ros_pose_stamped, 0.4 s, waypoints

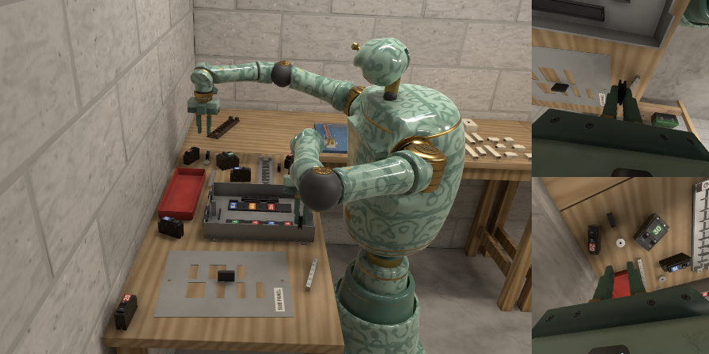R 606 -415 1014, 1 1 -100, -97 24 -1, 24. L 343 151 976, 8 34 -94, -98 21 0, 11. Base. Camera 596 1167 1661, -13 -87 -47, -99 12 4
right_pose: {position: {x: 0.6055, y: -0.4152, z: 1.0140}, orientation: {x: -0.617, y: 0.787, z: 0.000, w: 0.005}}
right_gripper: {position: 0.0237}
left_pose: {position: {x: 0.3435, y: 0.1508, z: 0.9765}, orientation: {x: -0.618, y: 0.766, z: 0.110, w: 0.139}}
left_gripper: {position: 0.0107}
base: {forward: 0.0000, left: 0.0000, turn_left: 0.000}

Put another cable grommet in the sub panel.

right_pose: {position: {x: 0.6063, y: -0.4153, z: 1.0134}, orientation: {x: -0.617, y: 0.787, z: 0.001, w: 0.005}}
left_pose: {position: {x: 0.3442, y: 0.1509, z: 0.9762}, orientation: {x: -0.618, y: 0.766, z: 0.110, w: 0.138}}
left_gripper: {position: 0.0000}
base: {forward: -0.0289, left: -0.0744, turn_left: 0.051}
